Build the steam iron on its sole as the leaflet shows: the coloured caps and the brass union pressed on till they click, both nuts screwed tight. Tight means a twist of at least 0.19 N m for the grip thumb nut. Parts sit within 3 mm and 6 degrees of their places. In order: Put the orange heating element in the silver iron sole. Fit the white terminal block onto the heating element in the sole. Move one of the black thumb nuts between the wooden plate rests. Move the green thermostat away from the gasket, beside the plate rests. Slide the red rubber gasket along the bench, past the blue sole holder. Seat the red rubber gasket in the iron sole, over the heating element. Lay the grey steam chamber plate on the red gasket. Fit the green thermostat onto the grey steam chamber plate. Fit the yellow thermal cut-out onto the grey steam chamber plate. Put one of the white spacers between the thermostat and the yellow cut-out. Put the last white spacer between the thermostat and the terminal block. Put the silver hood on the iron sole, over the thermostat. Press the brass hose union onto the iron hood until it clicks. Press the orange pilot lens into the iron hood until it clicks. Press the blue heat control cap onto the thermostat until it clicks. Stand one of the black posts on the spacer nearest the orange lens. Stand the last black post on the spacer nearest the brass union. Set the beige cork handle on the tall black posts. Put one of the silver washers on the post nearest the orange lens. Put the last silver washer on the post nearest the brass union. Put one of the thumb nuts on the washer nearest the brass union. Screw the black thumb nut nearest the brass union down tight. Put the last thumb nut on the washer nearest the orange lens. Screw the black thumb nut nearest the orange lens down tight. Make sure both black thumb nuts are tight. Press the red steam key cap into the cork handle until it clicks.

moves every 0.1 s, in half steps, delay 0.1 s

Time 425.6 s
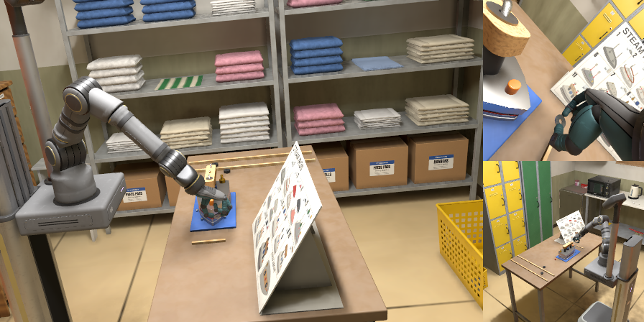C521 R471661572500600500600500501009t514524591i515553591m506538554e387565583

R510406606
R510404606
R509408607500502500500t500502499
R506412610
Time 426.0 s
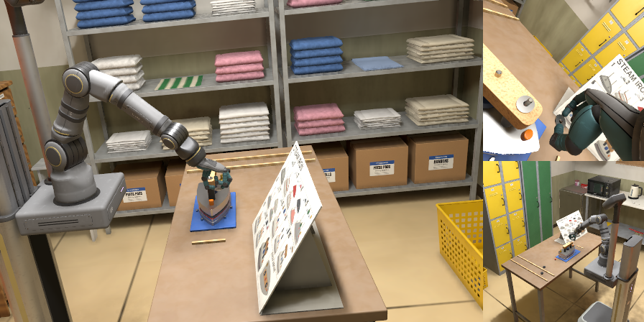C521 R472646589500600500600500501009t514524591i515553592m505537555e383557598

R495424617t500501499m500500501
R483442622i500498499
R472462626m500499501
R465480625m500499501
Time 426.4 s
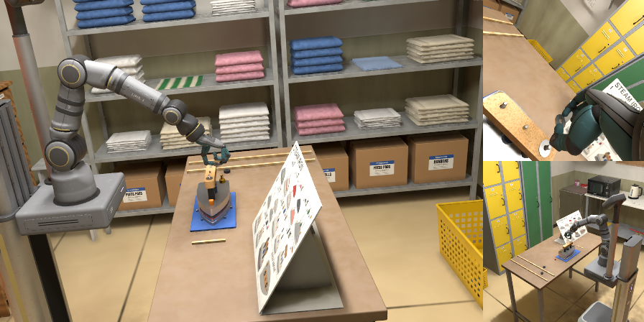C521 R471634608500600499600500500009t514524590i515553592m505537556e376552610

R466498605
R475514573i500497499
R485520542
hold
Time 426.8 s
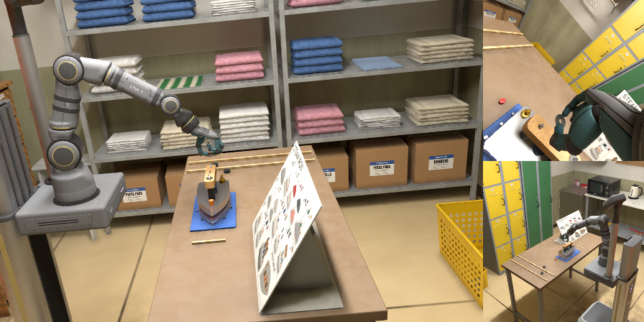C521 R466634624500600499600500500008t514524590i515553592m506536557e371550614

hold
hold
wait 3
Rm500500501
hold
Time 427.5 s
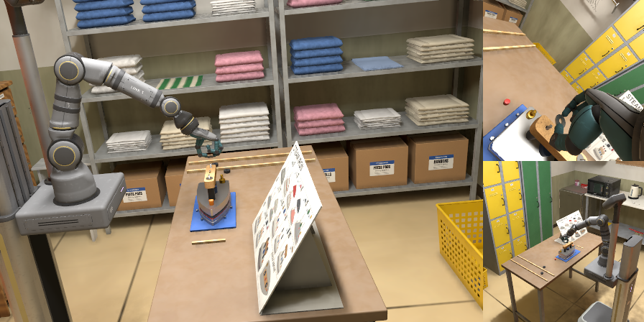C521 R465636626500600500600500500008t514524590i515553592m506536557e371551615

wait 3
R498514499
R497526497
R497532497
R498528499
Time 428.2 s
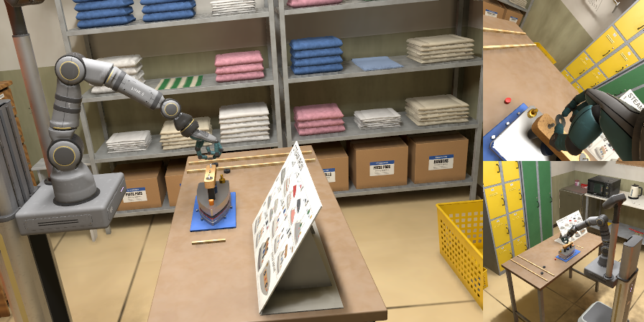C521 R465638626500600500600500500008t514524590i515553592m505536558e372551615

R498522499
R500518500
R501514498
R501512498
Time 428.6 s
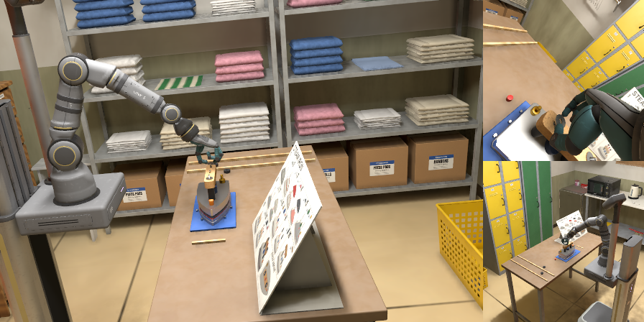C521 R465641626500600500600500500008t514524590i515553592m505536558e373551616

hold
hold
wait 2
R500506500
R500510500t501500500i500498499
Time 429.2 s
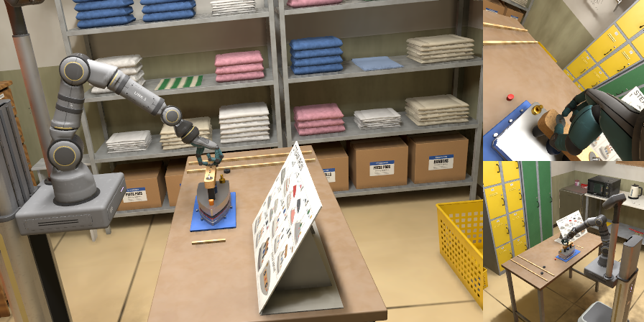C521 R465643626500600500600500500008t514524590i515553592m505536558e374552616

Rt501500500i500499500
Rt500499500i500501500
Ri500502500
Rt499498500i500503500
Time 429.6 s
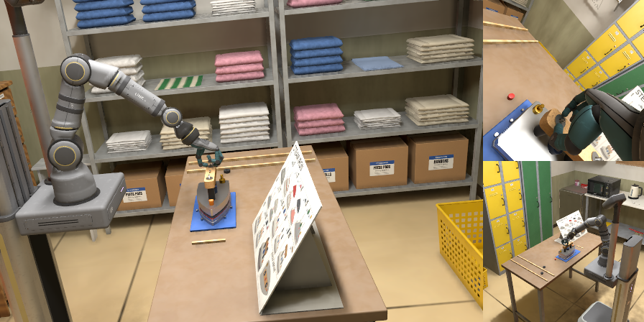C521 R465644626500600500600500500009t515524591i515553592m505536558e375552616

Rt499495500i499506500m500500502
Rt499496500m500500503
Rm500500503
Rm500500503
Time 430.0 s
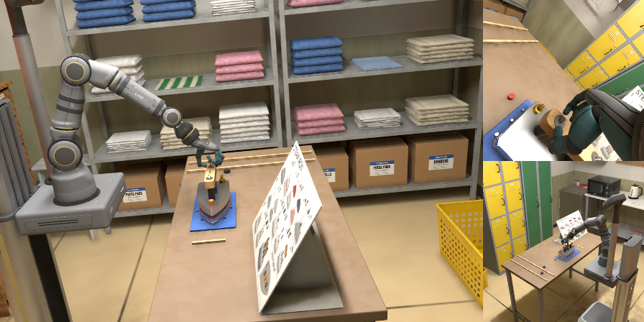C521 R465644626500600500600500500016t514519590i514559592m505536559e375552616

hold
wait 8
R501482498
R501464498
R501454498
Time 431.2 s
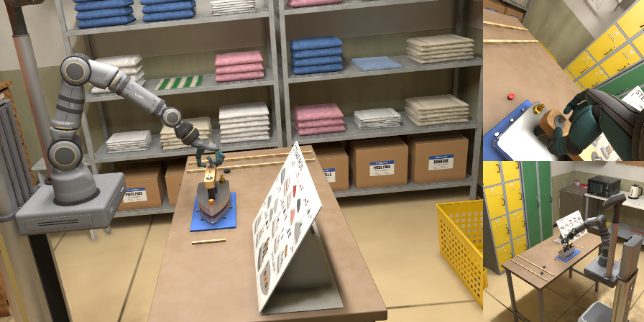C521 R465644626500600500600500500017t514519590i514560592m505536562e375552616

R500456497
R498470499
R500482500
hold
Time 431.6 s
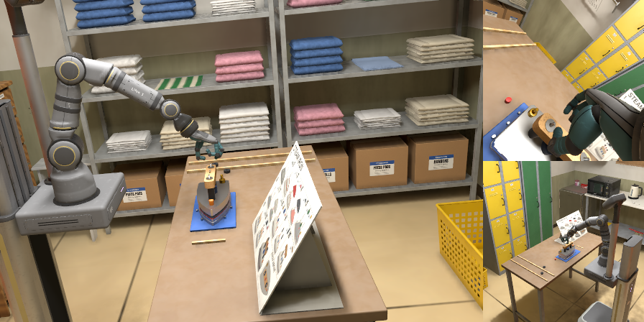C521 R465637626500600500600500500017t514519590i514560592m505536562e371551615

R501498498
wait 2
Rt500499501i500501501m500500501
Rt501495507i500507508m499501510
Rt501485513i502518513m498511528
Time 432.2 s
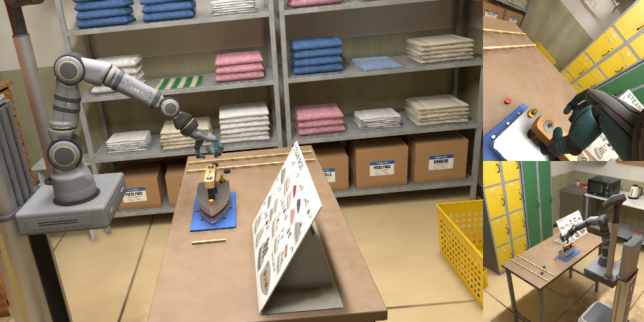C521 R465636626500600500600500500017t514518591i514560592m505536563e371551615

Rt500476512i502524510m499537539
Rt499477506i504520504m501549531
Rt498485500i505510500m502537514
Ri504503499m502521501
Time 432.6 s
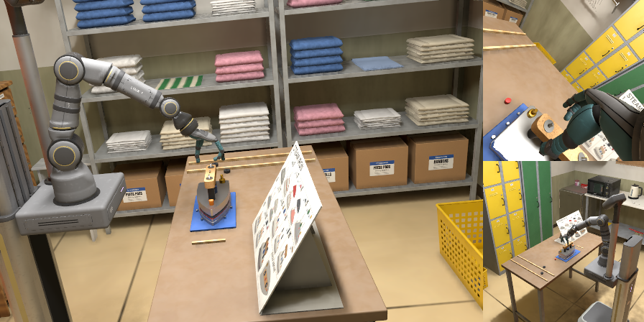C521 R465636626500600500600500500068t514496605i516586605m504567604e371551615

Rm500510499
hold
R501504514500496500500t500505501i501496500m500492500
R499512541500490500500t500511501i501491500m500487500
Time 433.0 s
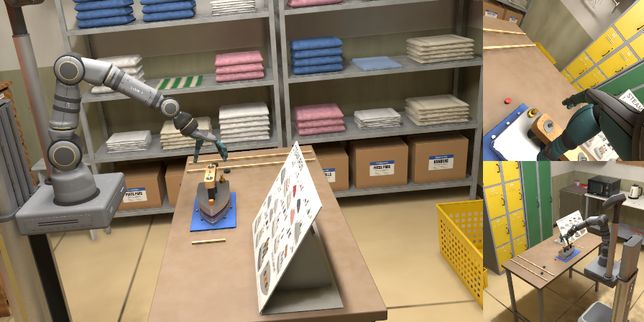C521 R465636626500600500600500500081t513490603i519586605m505588605e371551615

R499522575500480500500t500515501i500491499m500488500
R496530607500472500500t500513500m500488500
R495536627500466500500t500512500i500493499m500489500
R494540637502464501500t500505500i500495500m500495500
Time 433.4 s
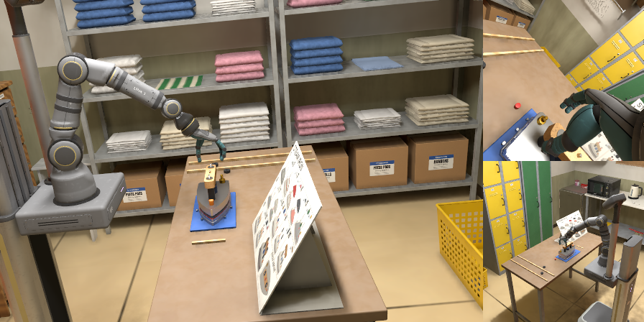C521 R465638633500600500600500506061t513502605i520575606m505576605e373551617

R494542640503464500500t500505500i500494500m500496500
R493542641503464500500t500503500i500495500
R493542641501464498500t500504500i500499500
R493540641500462500500t500501500i500498500m500499500
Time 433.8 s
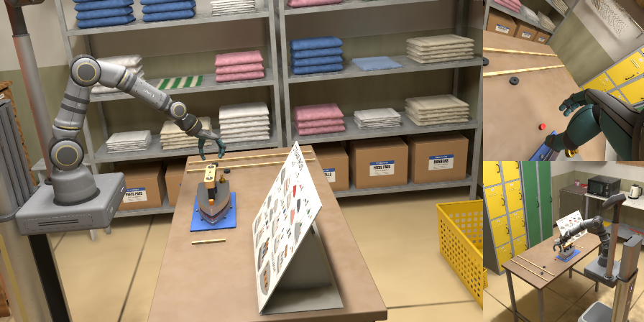C521 R464645654500600500597500526046t513510605i520569605m505568605e379554623

R493540641500462500500t500502500m500499500
R493540641500462500500t500506500i500496500m500496500
R493542641503464500500t499500500i500499500m500499500
R494542640503464500500t500499500m500501500
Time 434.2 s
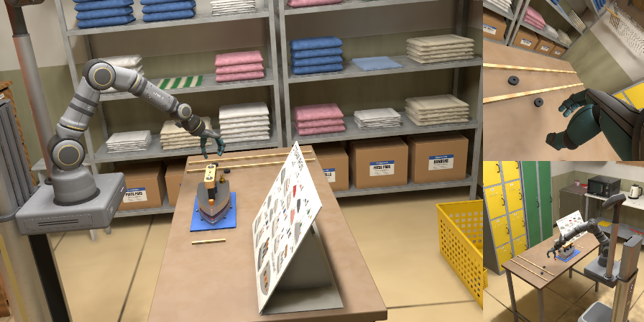C521 R463651677500600499589501545041t513513605i520567605m505566605e387560630

R494540637503464500500t500497500
R494538634501464498500
R496538612501470498500
R497540581501478498500
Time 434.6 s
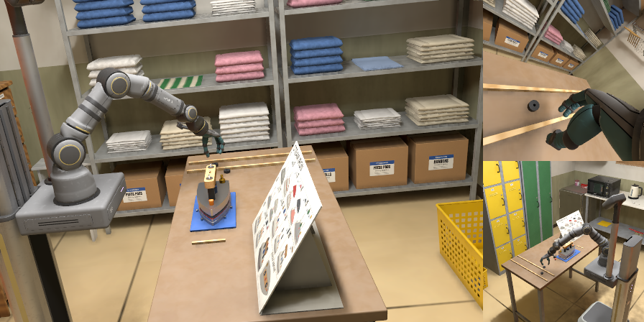C521 R461658700499600499579501562040t513513605i520566605m505566605e395570638

R499534544
R500522518
hold
hold
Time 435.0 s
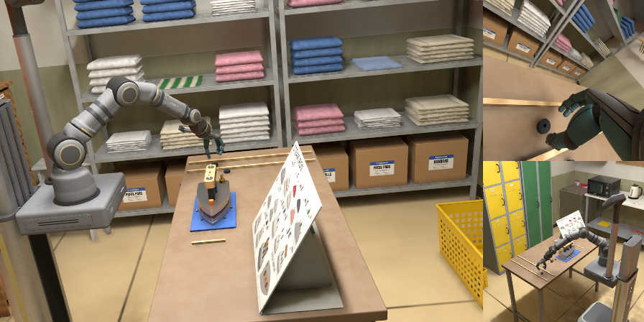C521 R461664713500600499571501571041t513513605i520566605m505566605e398577643

hold
hold
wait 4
R497520500
R497540500
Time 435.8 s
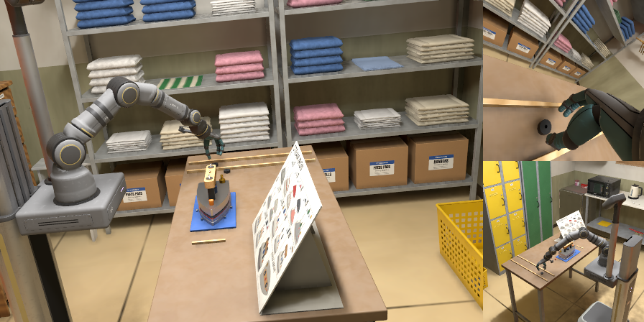C521 R461665713500600500571500571041t513513605i520566605m505566605e398578643

R497556500
R500554500
R498538499
R500520500
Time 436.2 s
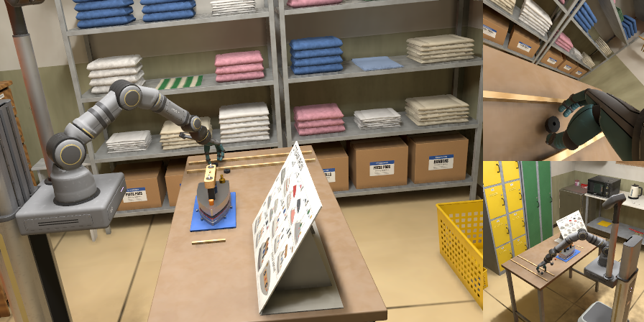C521 R460672713500600500571500571041t513513605i520566605m505566605e400581645

hold
Rt500503500i500497500m500497500
Rt500506500i500495500m500495500
Rm500495500
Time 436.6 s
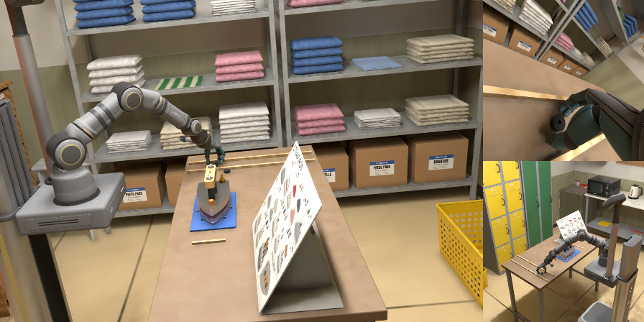C521 R460675714500600500571500571040t513513605i520565605m505566605e400583646

Rt500505500i500495500m500495500
Rt500505500i500495500m500495500
Rt500504500i500495500m500495500
Rt500505500i500495500m500495500
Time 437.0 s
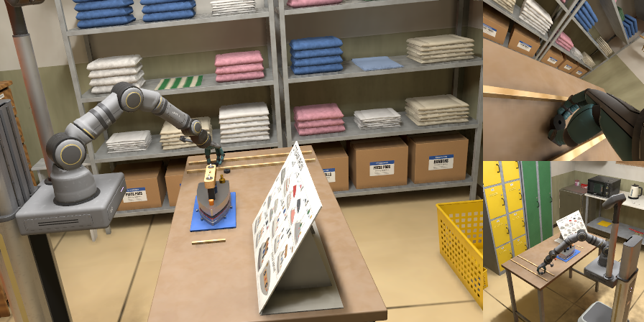C521 R460675714500600500571500571029t513519605i520560605m505560605e400583646

Rt500505500i500495500m500495500
Rt500501500i500499500m500499500
Rt500505498i500499499m500498499
Rt501509497i500497499m500497498
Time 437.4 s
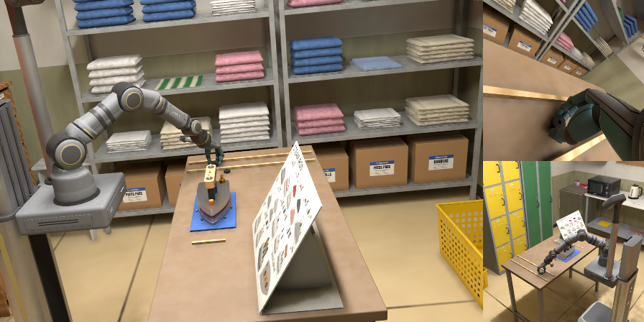C521 R460675714500600500571500571022t513521605i520555606m505556606e400583646

hold
Ri499496499m500496498
R500498497
Rm500495499
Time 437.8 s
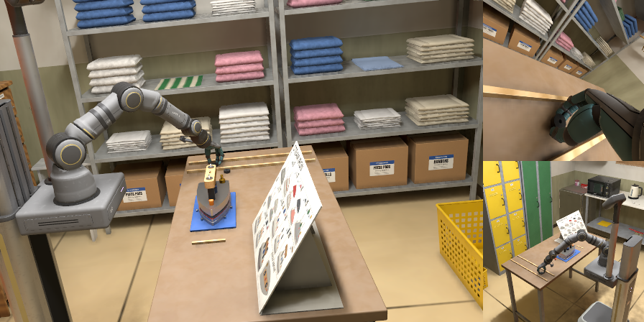C521 R460675714500600500571500571020t513523604i520556605m505556605e400583646

hold
hold
R501470493500496500500
R500444484500494500500
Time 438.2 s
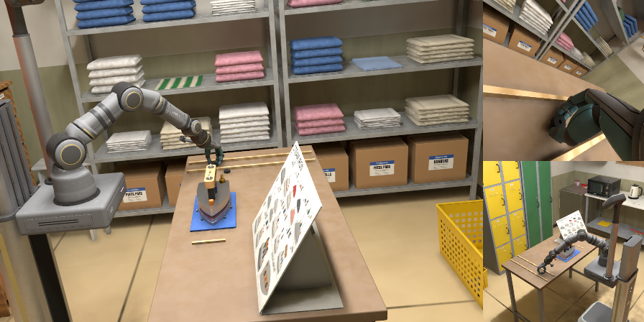C521 R460675714500600500571500571020t513523604i520555605m505556605e400583646

R503426450500486500500
R505426415502480501500
R506430385502472501500
R507432372500468500500
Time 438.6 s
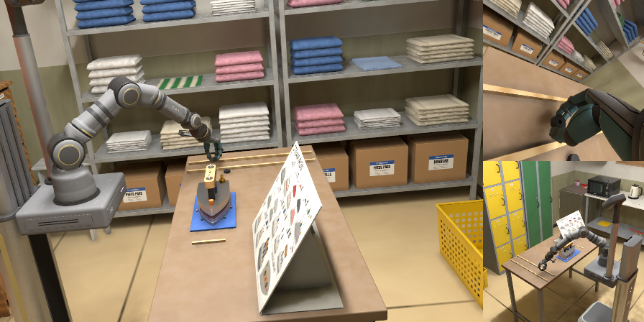C521 R461666708500600500566500575020t513523604i520555605m505555605e401576638

R506434366500466500500
R506434366500464500500
R506436363502464501500
R507434362502464501500
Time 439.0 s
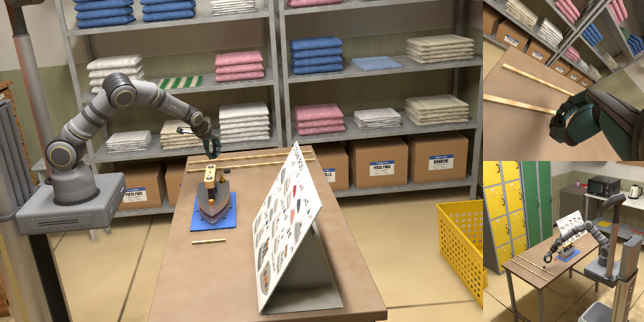C521 R462656687500600500552500585020t513523604i520555605m505555605e403571614

R506436360502464501500
R506436360500464500500
R505436362500464500500
R507436362499464502500
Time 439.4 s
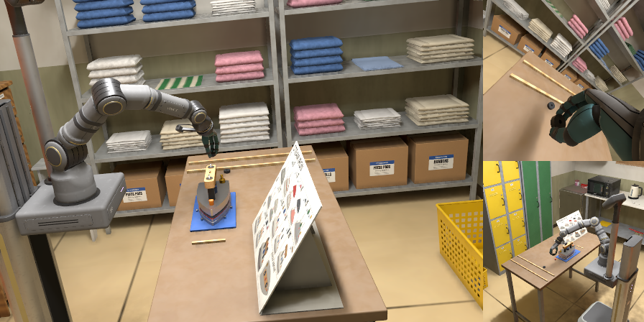C521 R463646666501600500535500594020t513523604i520555605m505555605e400571594

R507438362500466503500
R507438362500466503500
R506440366502466501500
R504446375502468501500
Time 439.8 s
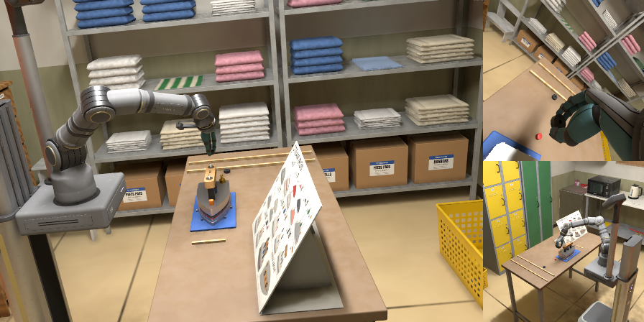C521 R464636644501600500517500599020t513523604i520555605m505555605e395573582

R504468403502474501500
R503492432499482502500
R503504463
hold
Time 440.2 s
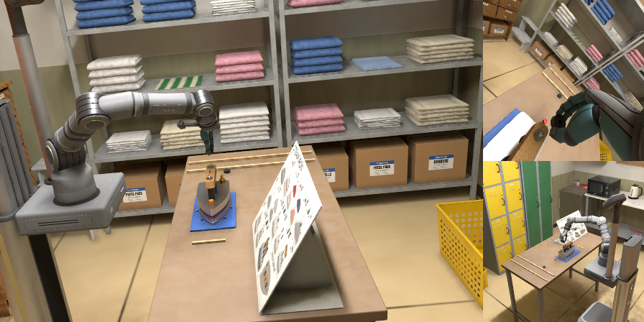C521 R465630629501600501503499600020t513523604i520555605m505555605e393576576

hold
hold
hold
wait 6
R498516499
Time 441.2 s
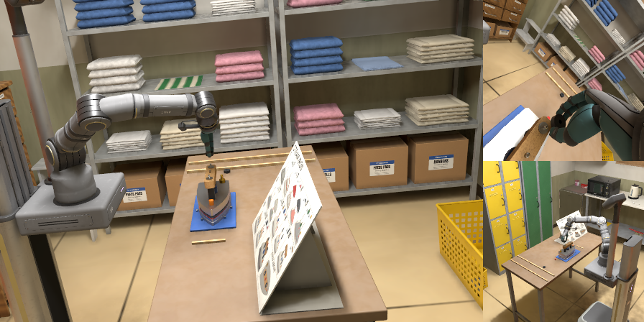C521 R465631626500600500500500600020t513523604i520555605m505555605e394576576

R497532500e502514488
R497538500
R497534500
R498528499
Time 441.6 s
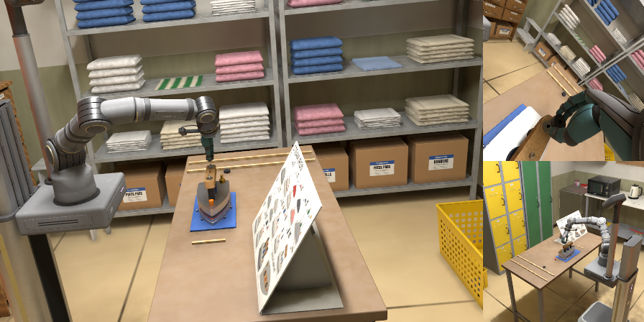C521 R464635626500600500500500600020t513523604i520555605m505555605e394578575

R500524500
R500518500
Rt500507499i500496499m500495498
hold
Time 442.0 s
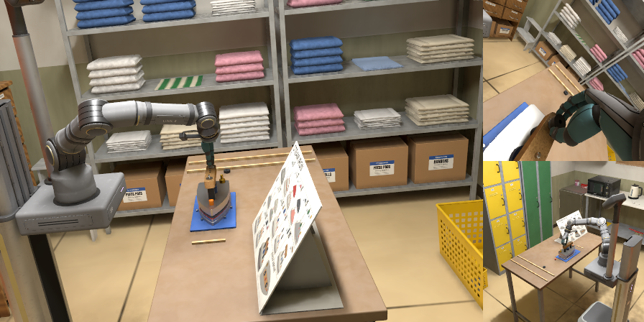C521 R464639626500600500500500600020t513523604i520555605m505555605e395579574

hold
hold
hold
R502500501
hold
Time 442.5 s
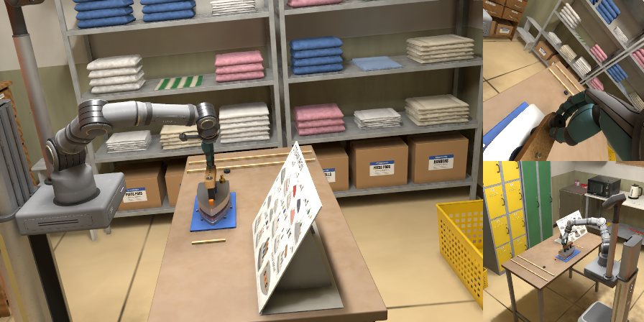C521 R464639626500600500500500600020t513522605i520555605m506555605e395579574

hold
hold
R502500501500544500500t501510498
R502500501500588500500t501513496i499495498m499493497
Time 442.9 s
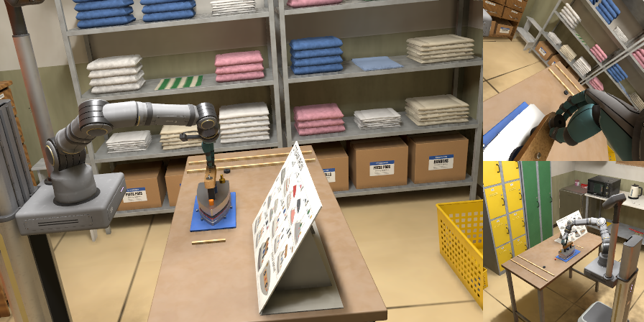C521 R465639626500600500500500600020t513522605i520554605m506555605e395580574

R500498500500622500500t501514496i499495499
R500498500500636500500t501515496i499495499
R500500500500640500500
R500502500500640500500
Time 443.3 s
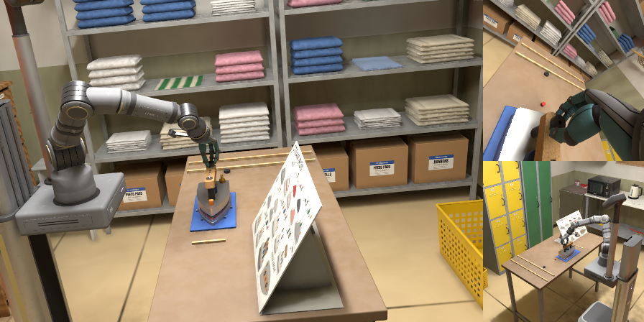C521 R464639626499600499560501580019t512522605i520553605m505554605e384567578

R500500497500626497500
R500498497500610497500
R500496497501598496500
R501496498500594497500
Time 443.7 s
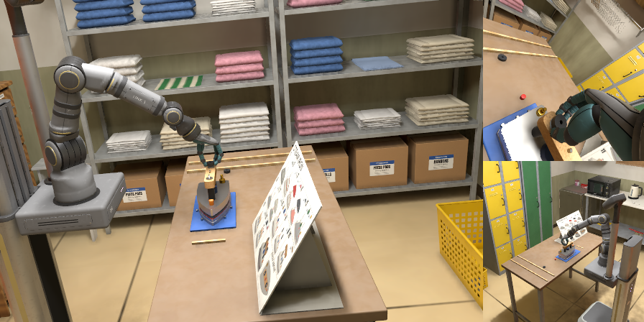C521 R464640626498600499597502524019t511523604i520554605m505555604e375553601

R501496498500592497500
R501496498500596497500
R503498497497608497500
R503498497497622497500t503512497i499493498m500491497
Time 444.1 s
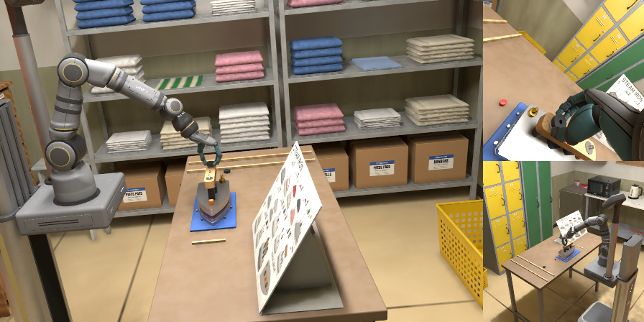C521 R464639626499600502596502473019t512524604i520555605m505556605e374551613

R503498497496634499500
R503498497496640499500e582542536
R501498498494642500500
R500498500496642502500
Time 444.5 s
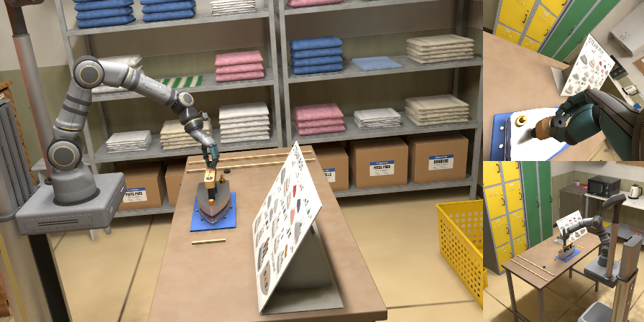C521 R465639626500600502555501416019t513523605i520554605m505555605e382555619

R500498500496642502500
R500498500497642503500
R500498500497642503500
R499498502499640502500
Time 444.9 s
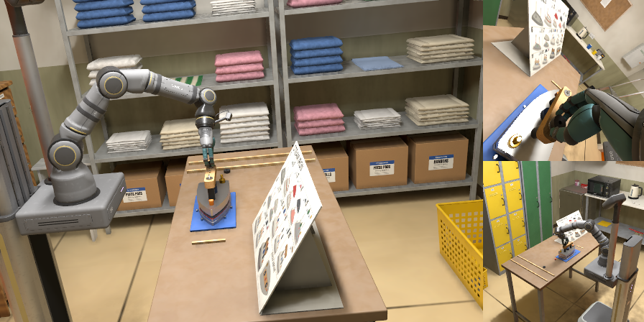C521 R465639626501600501479501402019t512523605i520554605m505555605e396565624

R499498502499606502500t503514496m500493497
R499498502499564502500
hold
R499498502500510503500
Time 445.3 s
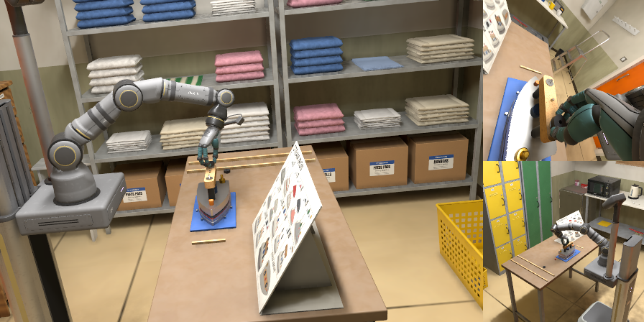C521 R465639626501600500433501426019t512523604i520554605m505555605e406577626

hold
hold
hold
Rt501508498i499496499m500495498
Rt500501500i500499500m500499500
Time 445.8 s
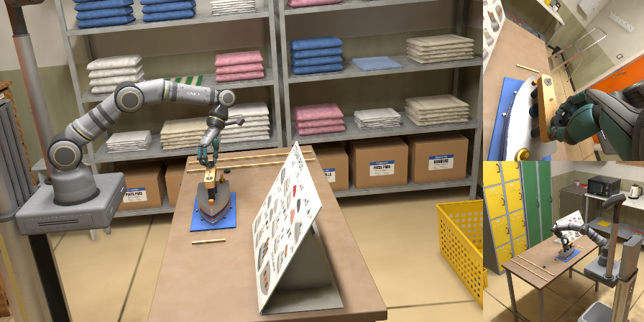C521 R465639626500600500429500429019t513524604i521554605m505555605e407579626

Rt500499500i500501500m500501500
Rt500498500i500501500m500501500
Rt500498500i500502500m500502500
Rt500498500i500502500m500502500
Rt500496500i499505500m500504500
Ri499504500m500503500
hold
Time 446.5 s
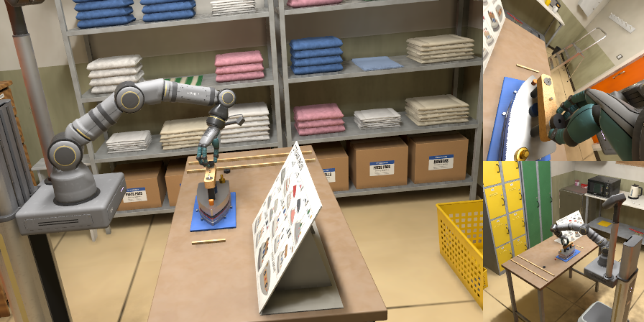C521 R465639626500600500429500429027t513520605i521559606m505559605e407579626

hold
R500500497500482500500
R500500497500442500500
R500498497500400500500e447432497
R498498499500372500500
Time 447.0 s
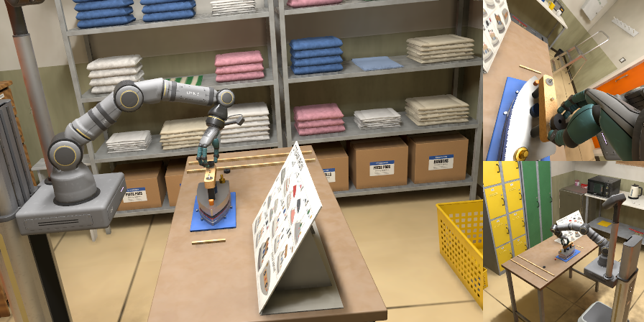C521 R465639626500600500433500426031t513518605i520562606m505561605e406577626

R498496499500360500500
R500498500500354500500
R500498500500354500500
R497498500500354500500
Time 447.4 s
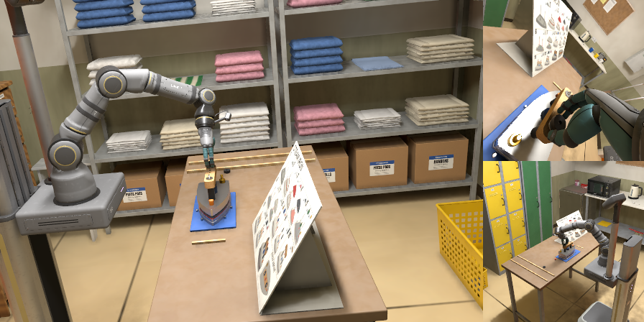C521 R465639626500600501504501400031t513518605i520562606m505561605e394563624

R497498500500354500500
R497500500500354500500
R497500500501362498500
R498500499501378498500
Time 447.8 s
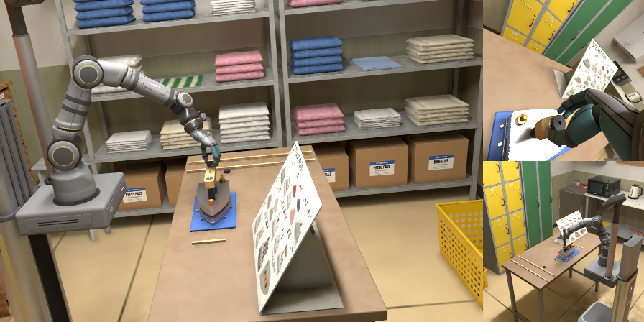C521 R465639626499600500575501434031t513518605i520562606m505561605e380554617

R500498497501396498500
R503498497501408498500
R504498495501414498500e500502442
R505498497503416497500
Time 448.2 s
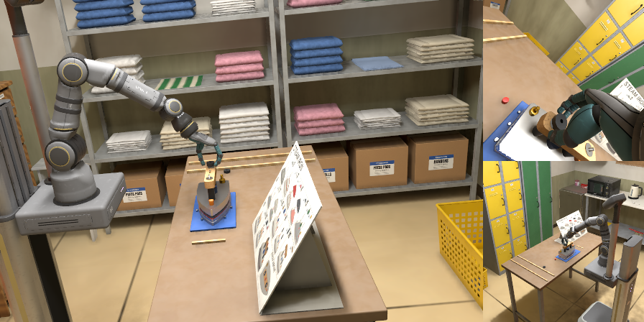C521 R464640626498600499600502491031t513518605i520562606m505561605e373551612

R505496497503416497500
R506494500504404498500
R506492500506386500500
R507490498506370500500
